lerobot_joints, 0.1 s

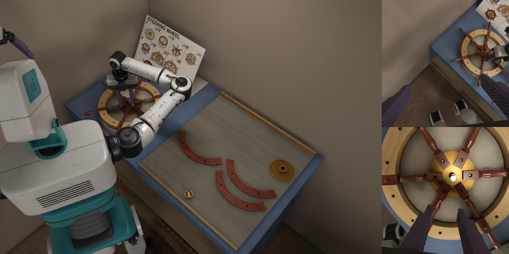R joints 93 62 -87 106 -84 97 61, 429 -307 128, -5 2 -100, -30 -96 0, 43. L joints 142 19 -85 67 -54 105 -131, 417 51 529, 27 -25 -93, -23 -95 19, 128. Torso joints 363. Base. Camera -639 -185 1311, 55 -24 -80, -39 -92 0
{"right_j1.pos": 93.1, "right_j2.pos": 61.8, "right_j3.pos": -86.8, "right_j4.pos": 105.5, "right_j5.pos": -84.0, "right_j6.pos": 96.7, "right_j7.pos": 61.5, "right_grip.pos": 34, "left_j1.pos": 142.1, "left_j2.pos": 18.9, "left_j3.pos": -85.0, "left_j4.pos": 66.6, "left_j5.pos": -54.5, "left_j6.pos": 105.2, "left_j7.pos": -130.9, "left_grip.pos": 100, "t1.pos": 362.8, "forward.pos": 0.0, "left.pos": 0.0, "turn_left.pos": 0.0}

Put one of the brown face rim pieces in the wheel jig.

{"right_j1.pos": 92.5, "right_j2.pos": 73.0, "right_j3.pos": -85.6, "right_j4.pos": 114.8, "right_j5.pos": -82.2, "right_j6.pos": 99.1, "right_j7.pos": 52.2, "right_grip.pos": 34, "left_j1.pos": 142.1, "left_j2.pos": 18.9, "left_j3.pos": -85.0, "left_j4.pos": 66.6, "left_j5.pos": -54.5, "left_j6.pos": 105.2, "left_j7.pos": -130.9, "left_grip.pos": 100, "t1.pos": 362.8, "forward.pos": 0.0, "left.pos": 0.0, "turn_left.pos": 0.0}
